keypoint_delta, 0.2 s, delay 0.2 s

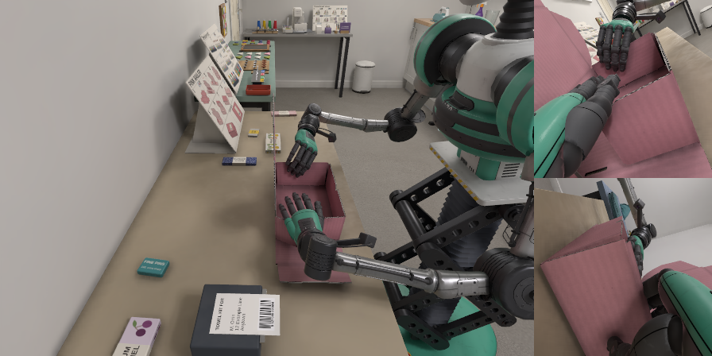R 87 509 813, -51 73 -45, 25 -37 -89, 10, tips 15 33 122, 20 60 123, 5 57 124, -12 59 122, -28 61 109. L 104 549 583, 7 87 48, 19 46 -86, 28, tips 50 -105 75, 27 -143 97, 4 -153 102, -18 -145 98, -39 -123 85. Base. Camera 560, 0 55 84, 100 0 0

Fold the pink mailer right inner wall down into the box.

R499504503503496489497504508t503525490i500491498m500486494r500493498l500497500 L500507501506502496503498504t502501500i500501501m500500500r500500500l500500500 B500500500
